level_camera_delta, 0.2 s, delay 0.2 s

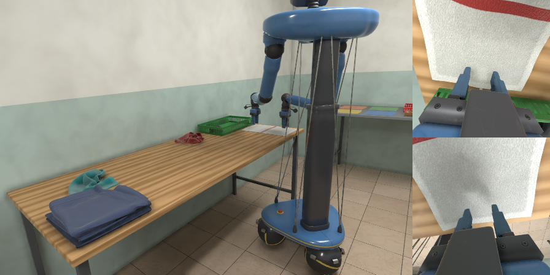R 612 455 1952, 0 100 0, 66 0 75, 44. L 405 454 2136, 0 100 0, -66 0 -75, 45. Base. Camera 505, -1 26 97, 100 5 0

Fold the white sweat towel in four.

R500533499500500500500 L500534501500500500500
